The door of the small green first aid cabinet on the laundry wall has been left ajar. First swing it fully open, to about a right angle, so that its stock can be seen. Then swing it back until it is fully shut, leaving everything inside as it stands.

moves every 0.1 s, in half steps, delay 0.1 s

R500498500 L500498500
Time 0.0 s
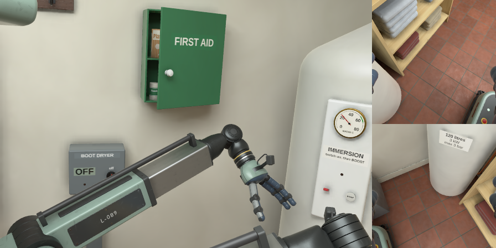C513 R577613426519565574598496479126t500425646i512574647m488574647e543582377 L568612484550567445429495430126t500575645i512426647m488426647e518580505

hold
R500500500 L500492500
Re500498500 L500486500e498488498
Re498498500 L500480500e500480500
Re498496500 L498474500e498474500
Re498494500 L498468500e498470500
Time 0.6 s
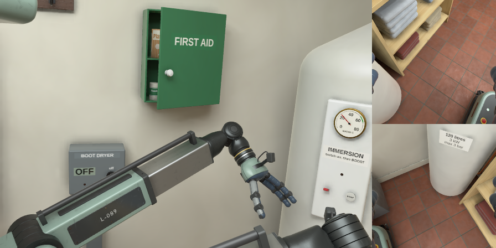C513 R577613426518565574598496479126t500425646i512574647m488574647e543582377 L568610485550567445429495430126t500575645i512426647m488426647e518578506

Re498496500 L500464500e500464500
Re496494500 L500460498e500460500
Re496494500 L500454498e502454498
Re496494500 L500452498e500452500
Re496494500 L500450500e500450502
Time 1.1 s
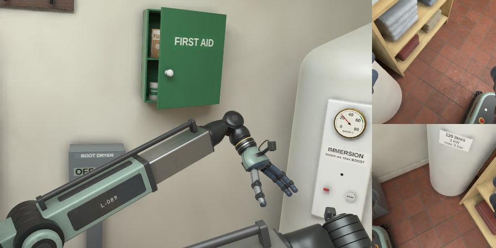C513 R577613426518565574598496480126t500425646i512574647m488574647e542581377 L568601484550567445429495430126t500575645i512426647m488426647e518570505

Re496494500 L500448500e502450502
Re496492500 L500446500e500448502
Re498492500 L500448500e500450500
Re498492500 L500452500e500454500
Re498492500 L498456500e500458500
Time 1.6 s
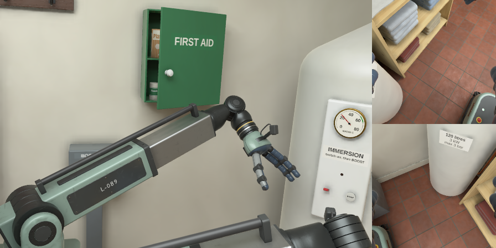C513 R577613426518565574598496480126t500425646i512574647m488574647e542579377 L568589484550567445429495430126t500575645i512426647m488426647e518558505

Re498492500 L498456500e498456500
Re498490500 L500456500e500456500
Re498490500 L500460500e500460500
Re498492500 L500464498e500466500
Re498494500 L500470498e500472500
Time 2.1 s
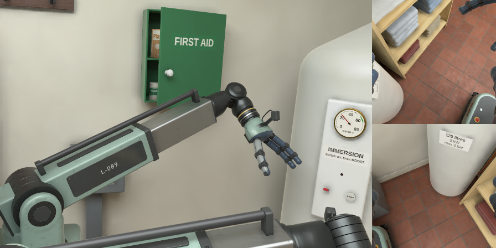C513 R577613426518565574598496480126t500425646i512574647m488574647e541577377 L568580485550567445429495430126t500575645i512426647m488426647e518548506

Re498494500 L500476500e500478500
Re498494500 L500480500e500482502
R498496500
hold
hold
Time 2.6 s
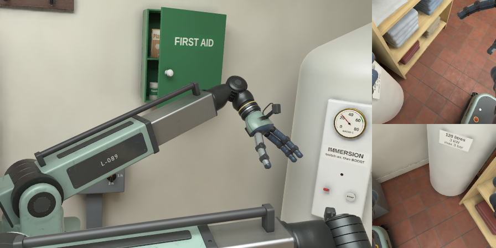C513 R577613426518565574598496479126t500425646i512574647m488574647e541576377 L568576484550567445429495430126t500575645i512426647m488426647e518544505

hold
L490494505500496500500t500495500i500506500m500506500
L475488512498492500500t500488500i500512500m500512500
R500498498 L448480522498482498500t500488500i500512500m500512500
L426472533496474498500t500490500i500511500m500511500
L399462541496466498500t500493500i500511500m500511500
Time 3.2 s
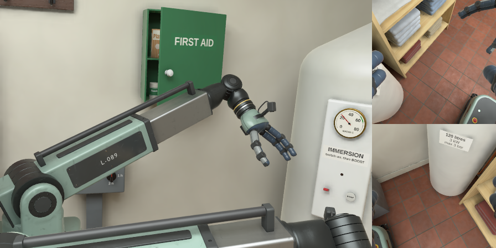C513 R577613426518565574598496479126t500425646i512574647m488574647e541576377 L564574487553566447432495426110t500565646i512437647m488437647e513543506

L378456546494462500500t500495500i500511500m500511500
L367452545494460500500t500495500i500511500m500511500
L363452542492460499500t500494500i500504500m500504500
R500498500 L363452540492460499500t500492500i500504500m500504500
L365452539492460501500i500500499m500500499
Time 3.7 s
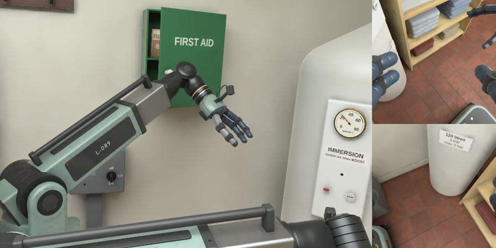C513 R577613426518565574598496479126t500425646i512574647m488574647e541576377 L538565497567563462457492410086t500555646i512452647m488452647e481538504

L365452539492460501500t500495500i500507500m500507500
L365452541494460500500t500499499i500502500m500502500
L365454545494458500500t500499499
L366456549494458500500t500488499i500508499m500508499
L368456555494456498500t500498500i500499500m500499500
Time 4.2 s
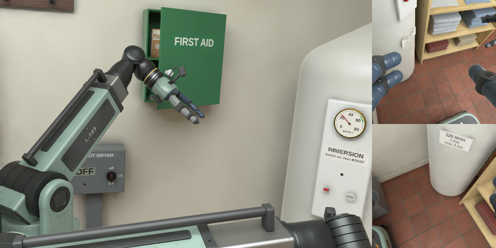C513 R577613426518565574598496480126t500425646i512574647m488574647e541576377 L507554507577561482488487402076t500549645i512455647m488455647e451533500

L371458561494454498500
L379462572496450496500
L388466580498448494500
L406472584501448492500
L426478581500454494500
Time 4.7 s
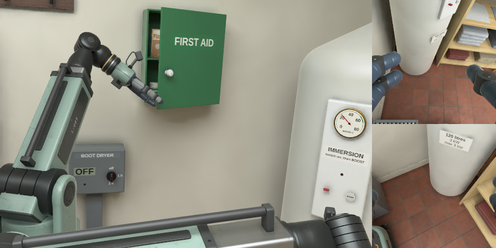C513 R577613426518565574598496479126t500425646i512574647m488574647e541576377 L478546522581558510524483404074t500546645i512455647m488455647e427528499

L453486565502464494500
L473492546502476496500
L488496525
hold
hold
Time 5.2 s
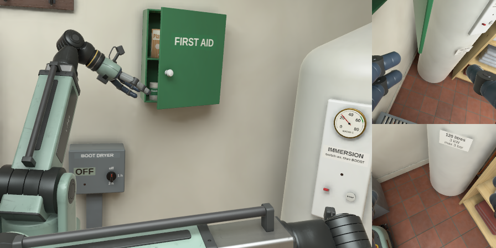C513 R577613426518565574598495479126t500425646i512574647m488574647e541576377 L467543536578555531546482413074t500546645i512455647m488455647e420528499

hold
hold
hold
L502498498
L502496498
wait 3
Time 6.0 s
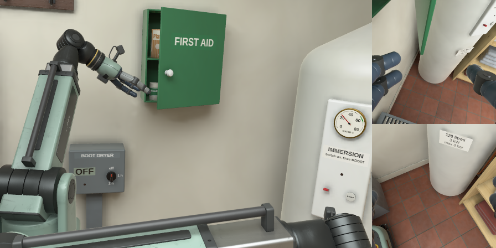C513 R577613426519565574598495479126t500425646i512574647m488574647e541576377 L467543536578555531547483413074t500546645i512455647m488455647e420527499

L510500503500496502500
L519500509502492502500
L540500523504484504500
L558500534508478505500
L581502542508470507500
L596502539508464507500
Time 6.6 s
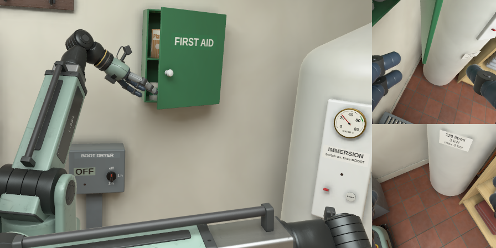C513 R577613426519565574598495479126t500425646i512574647m488574647e541576377 L473543540574556538554485417074t500546645i512455647m488455647e426527499

L599502519506462504500
L595500493506464502500
L589500464506462502500
L586498444506460502500
L589498438504458502500
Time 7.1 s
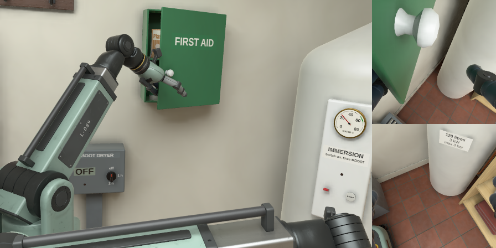C513 R577613426519565574598495479126t500425646i512574647m488574647e541576377 L494544543558557559575491435075t500546645i512455647m488454647e450527492

L592498440504456500500
L596498449502456500500
L599498455502456502500
L605498465502456502500
L608500472502456504500
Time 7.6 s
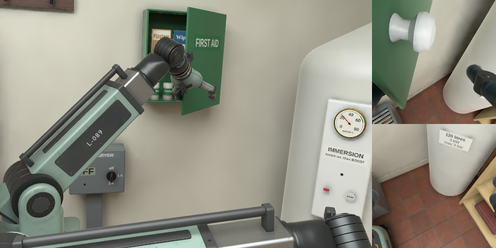C513 R577613426519565574598495479126t500425646i512574647m488574647e541576377 L514544531533556576593494464075t500546645i512455647m488454647e478527475

L612500480502456504500
L615500486502458506500
L619502496504458506500
L620504504505460508500
L609504512507464511500
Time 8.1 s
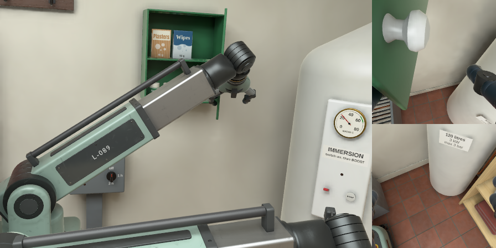C513 R577613426519565574598495479126t500425646i512574647m488574647e541576377 L539544527503555583600498497075t500546645i512455647m488454647e517524470

L593504515507472511500
L567504513507480509500
L543502509506488506500
L520500505
hold
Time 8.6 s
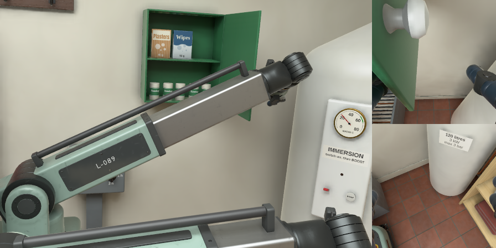C513 R577613426518565574598496479126t500425646i512574647m488574647e541576377 L558545529482550585598505519075t500546645i512455647m488454647e547525472

hold
hold
L500498500
hold
L498498500
hold
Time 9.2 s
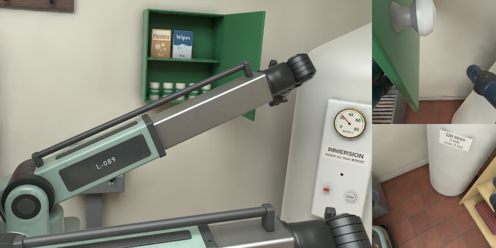C513 R577613426518565574598496479126t500425646i512574647m488574647e541576377 L559545530481550585598505519075t500546645i512455647m488454647e549525473

hold
hold
L490498499
L476498496
L451498490
L427498487500504498500
